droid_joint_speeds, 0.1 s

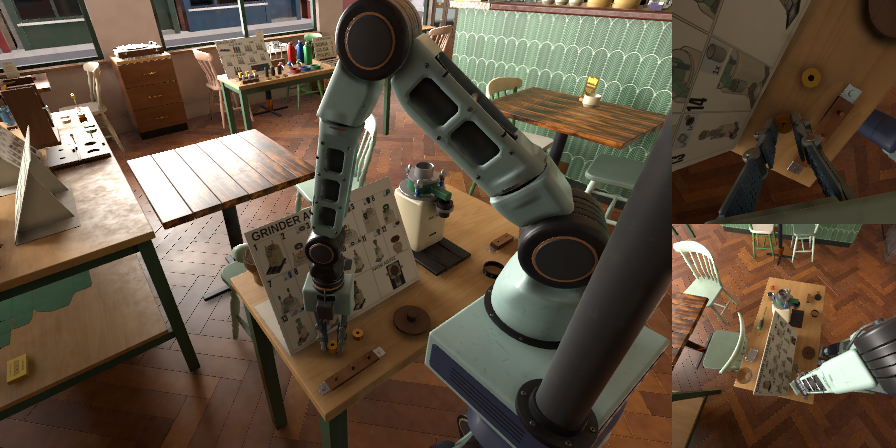R joints -31 43 2 128 -10 9 87, 329 194 39, 0 0 -100, -70 -71 0, 23. Torso joints 423. Base. Camera -136 486 734, 68 -46 -57, -58 -82 -3

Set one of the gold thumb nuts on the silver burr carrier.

[0.48, -0.43, 0.12, 0.19, -0.11, 0.23, -0.36, 0.90, 0.000, 0.000, 0.000, 0.00]
